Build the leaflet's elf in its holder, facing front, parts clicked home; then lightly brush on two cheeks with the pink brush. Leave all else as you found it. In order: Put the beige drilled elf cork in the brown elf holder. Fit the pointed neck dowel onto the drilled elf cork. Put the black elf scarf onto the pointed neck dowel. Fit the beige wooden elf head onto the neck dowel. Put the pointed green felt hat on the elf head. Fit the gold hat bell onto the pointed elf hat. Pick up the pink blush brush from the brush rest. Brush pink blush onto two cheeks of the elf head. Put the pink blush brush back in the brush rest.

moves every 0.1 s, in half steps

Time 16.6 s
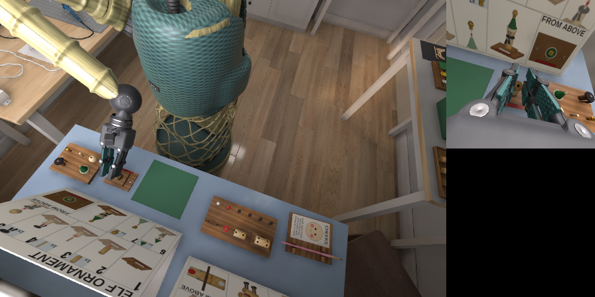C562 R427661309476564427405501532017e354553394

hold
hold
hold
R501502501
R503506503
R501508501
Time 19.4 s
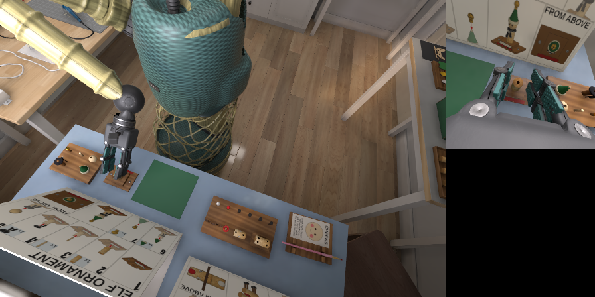C562 R428664313476564427405501533036e354555392

R488468543503502500497
R454480545504504499497
R421496538504506499500
R402508533506508497500
R404508531507508496500
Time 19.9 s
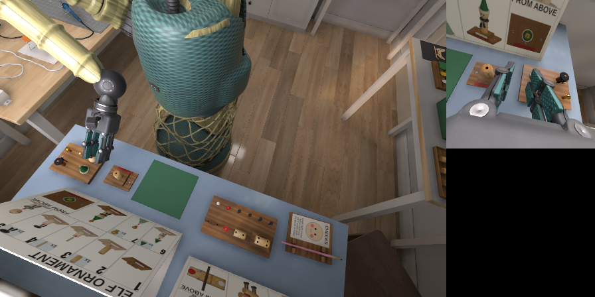C562 R410661323474568431407502537033e341553409

R411506530507506499500
R418506526506506500497
R435506521504506499500
R457504515504504499500
R476502509
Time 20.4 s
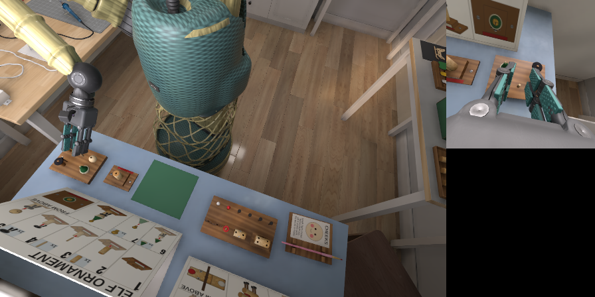C562 R393663329472571435409501541030e328557427

R487502504
R496500501500502500500
hold
hold
hold
hold
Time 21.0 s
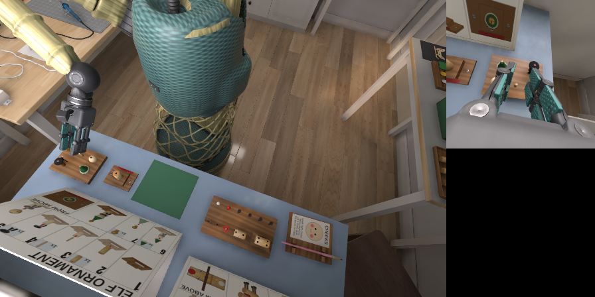C562 R391663330471571435409501542030e327557428

R500506494
R498514491
R498524489
R498528489
R499524493
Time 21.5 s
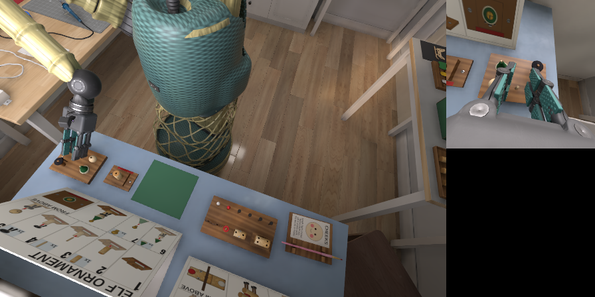C562 R391668327471571436409501542030e327560424

R499516499
R500508500
hold
hold
R501498501500500500470
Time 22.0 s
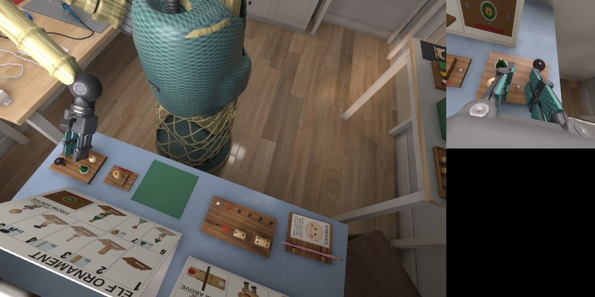C562 R391670327471571435409501542030e326561422

hold
R500500500
hold
hold
hold
R500490500
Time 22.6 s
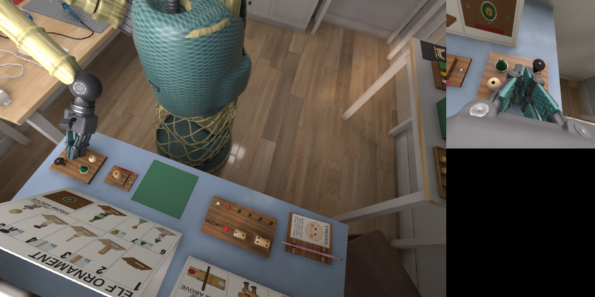C562 R391669327471571436409501542005e326561422

R501478499
R506460497e518468522
R513448493
R539452480
R565466467
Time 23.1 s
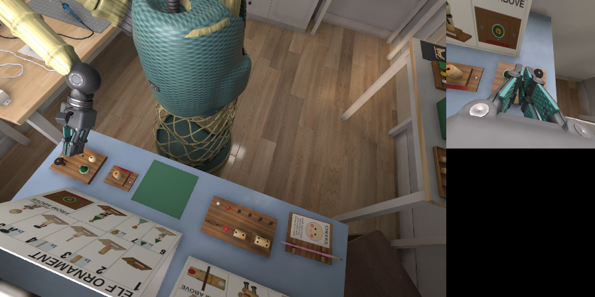C562 R397658324471571436409501542005e332554425

R581480458
R585486457
R584492458500500500500
R581496458
R571500465
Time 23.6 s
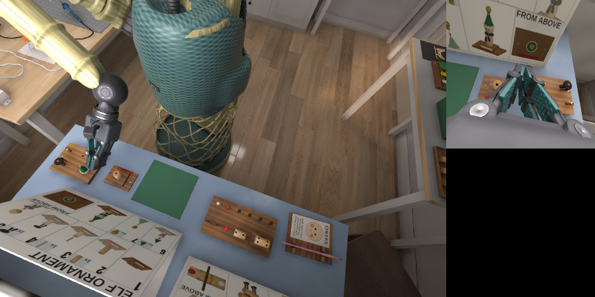C562 R417656314471571436409501542005e350548405

R556502473
R539502480
R523502487
R512502495
hold
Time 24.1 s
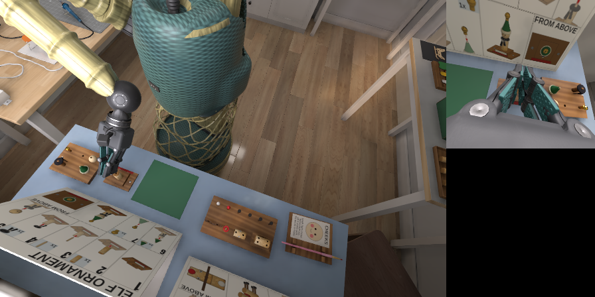C562 R427656309471571436409501542005e358548397

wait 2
R500502500
R501506501
R501508501
R500510500
R500510500
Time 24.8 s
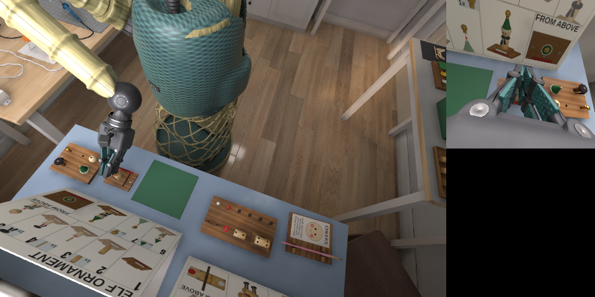C562 R427658309471571436409501542005e358549396

R500510500
R500512500
R500512500
R500514500
R500516500
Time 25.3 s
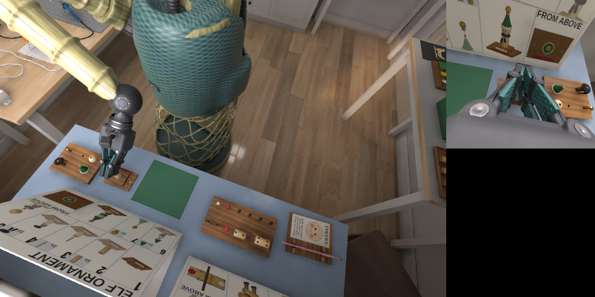C562 R427660309471571436409501542005e358550395

R500516500
R500516500
hold
hold
R500506500
R500502500500502500538
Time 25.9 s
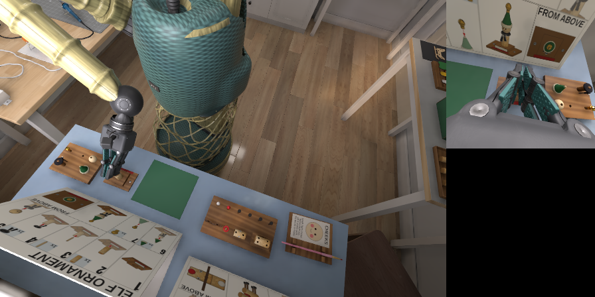C562 R427661309471571435409501542005e358550394

R500500500
hold
hold
hold
hold
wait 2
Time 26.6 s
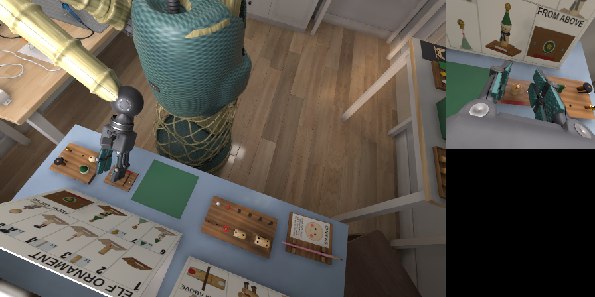C562 R427661309471571436410501543044e359550394

R504492507
R505482517
R500470530500498500500
R487466536
R452480528499496501500
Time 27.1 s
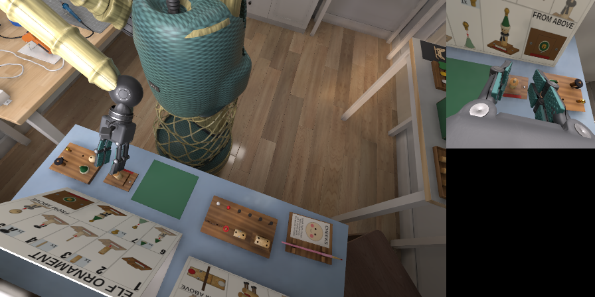C562 R427655315471571435409501542044e356547400

R417500516496494501500
R400512513496494501500
R399512511494494503500
R402510512496494504500
R402510512497494503500
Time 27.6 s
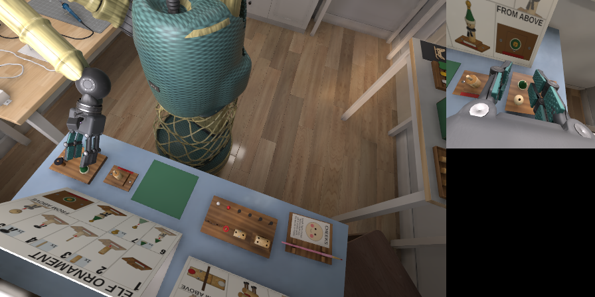C562 R404657318474567431407501537044e335553419

R405510512496494501500
R415508511496496501500
R435506509496498501500
R456504505497498503500
R474502502
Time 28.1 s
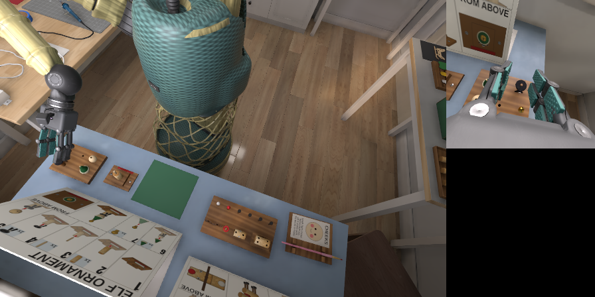C562 R381659321476564427405501532044e321561436

R487500501
R494500500500500500500
hold
hold
R503500500
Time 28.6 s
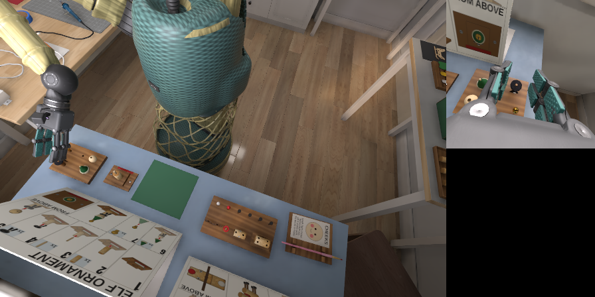C562 R379659321476564427405501532044e320562438

hold
hold
hold
R499504496
R498512491
R498522489
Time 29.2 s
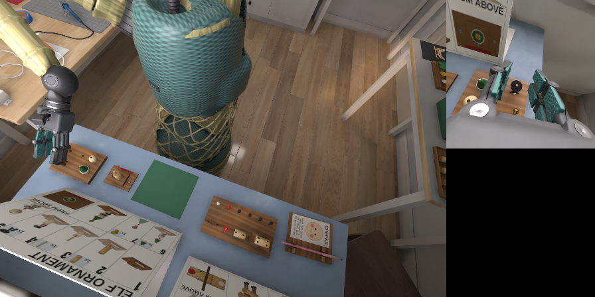C562 R379660320476564427405501532044e320563436

R499528487
R500526492
R501518499
R501508501
hold
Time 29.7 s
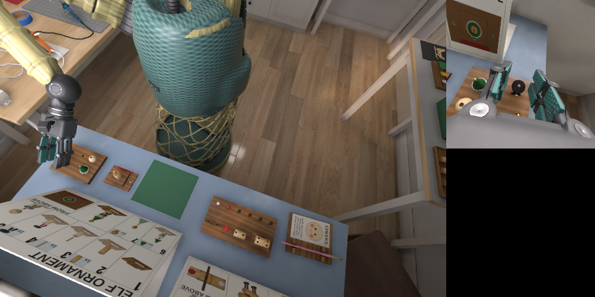C562 R379666319476564427405501532044e319566432

hold
R500500500500500500478
hold
hold
hold
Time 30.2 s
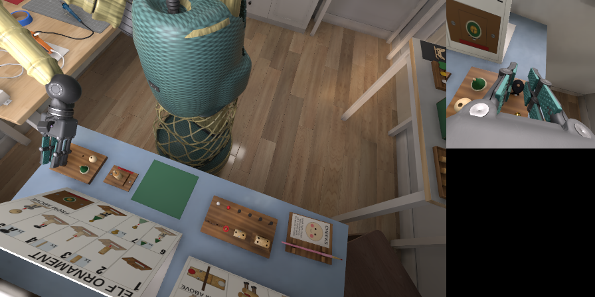C562 R378666319476564427405501532023e318567432

hold
hold
hold
hold
R500486500
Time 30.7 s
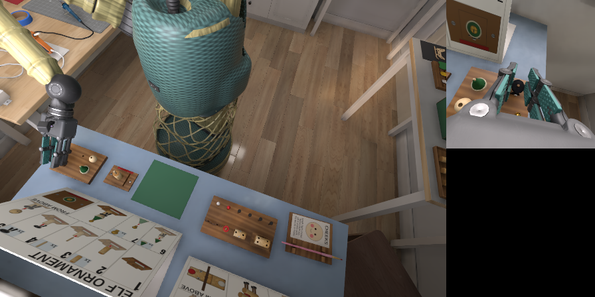C562 R378666319476564427405501532025e318567432

R503472500
R514454498
R530444494
R563460488
R593482483
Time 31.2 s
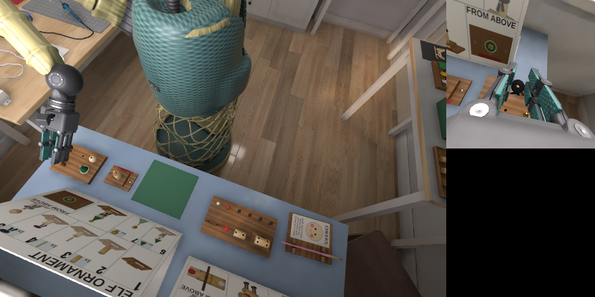C562 R388655317476564427405501532026e325558432

R607498477e567468408
R607500477e573472408
R607500480
R603502482
R591506484500500500500
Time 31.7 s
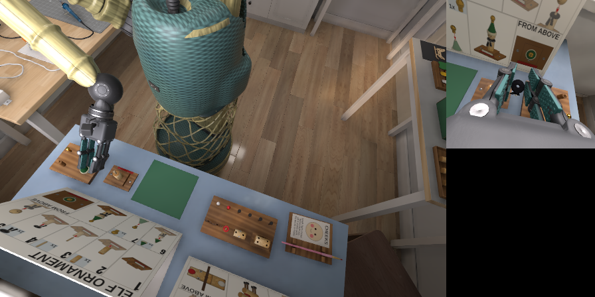C562 R417655312475564427405501533026e345551408

R577508486
R556508490
R533506494
R514502498
hold
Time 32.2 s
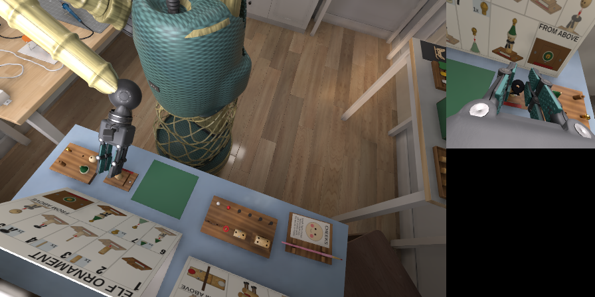C562 R428657310476564427405501533026e355550397

hold
R500500500
hold
R500504500
R501506501
R501508501
R500510500
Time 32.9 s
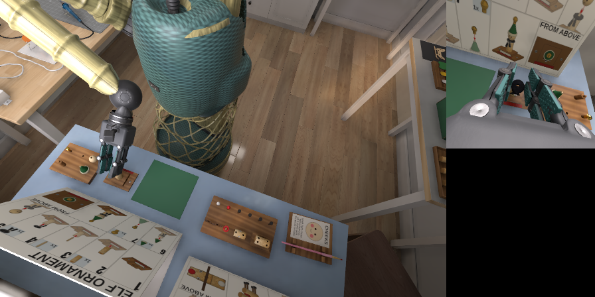C562 R428658310476564427405501532026e355551396

R500510500
R500510500
R500510500
R500510500
R501510501
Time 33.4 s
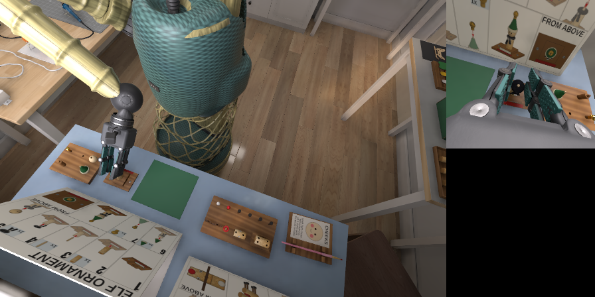C562 R428661310476564427405501532026e355552394

R501510501
R500510500
R500510500
hold
hold
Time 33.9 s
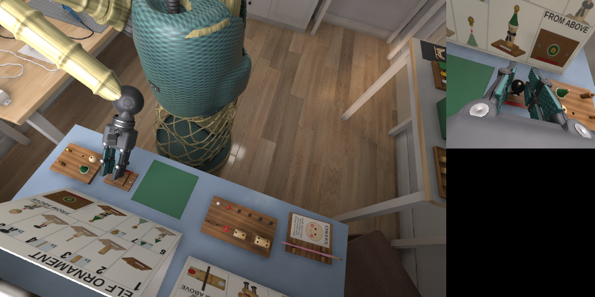C562 R428663310476564427405501532026e355554393

hold
R500500500500500500518
hold
hold
hold
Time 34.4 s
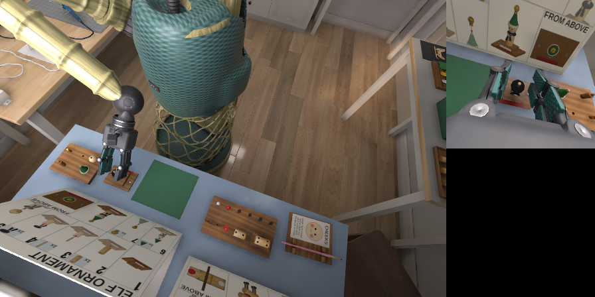C562 R428663310476564427405501532044e355554393

hold
hold
R504492507
R506484519
R500474535
R487472545501500499500
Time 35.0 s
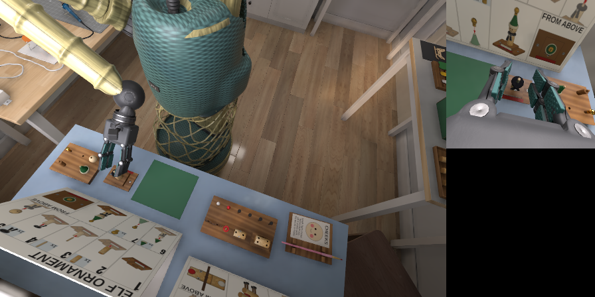C562 R429661313476564427405501532044e355551396

R453490543504500499500
R422510534506500497497
R411520528507500496500
R417518528507500499500e438516568
R438512522506500500500e457510556
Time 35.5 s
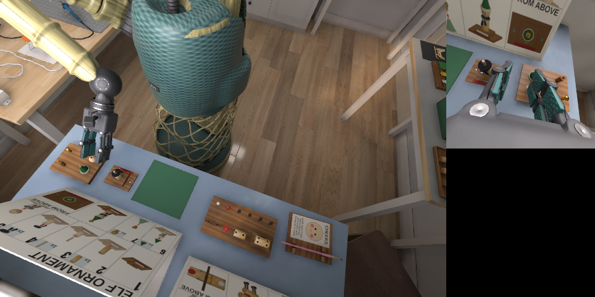C562 R412661323477568430405501532041e338554414

R458508514e469508540
R474506507e482506522
R487504504501500499500e491502511
Re497500503
hold
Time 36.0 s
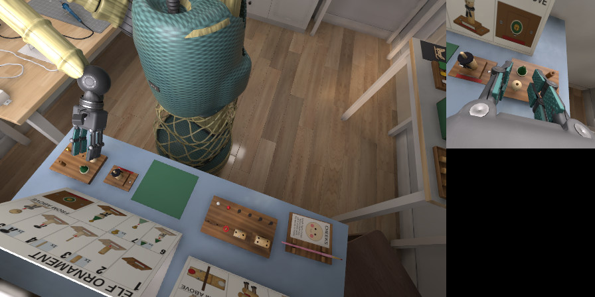C562 R403663326478569431405501532041e333555420

R500500500
hold
hold
hold
R500506497
R499514493
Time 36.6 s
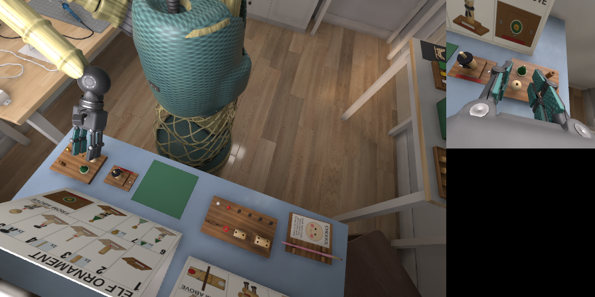C562 R403663326478569431405501532041e332555420

R498524489
R498530489
R499526493
R500518497
R500510500
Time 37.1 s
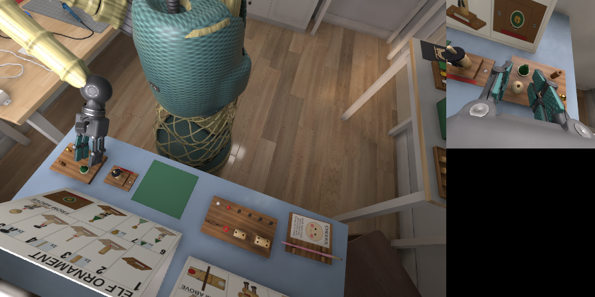C562 R402670323478569431405501532041e331560414

hold
hold
R501498499501500501460
hold
hold
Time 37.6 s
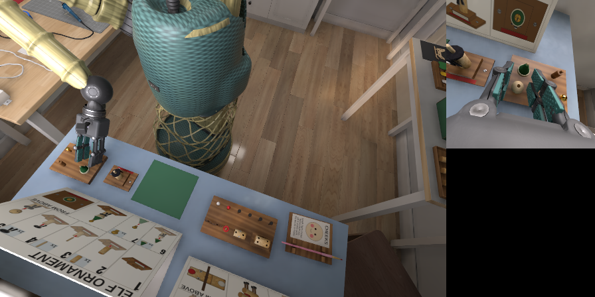C562 R402670323477570432405501532029e332560414

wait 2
R501500501
hold
R500500500
hold
R500498500
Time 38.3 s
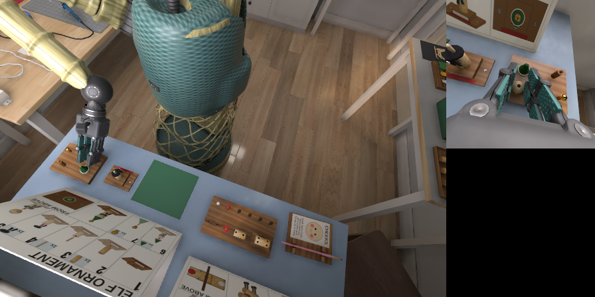C562 R402670323478570432405501532023e332560414

R500490500
R501478499
R504458499
R512444495
R535446482
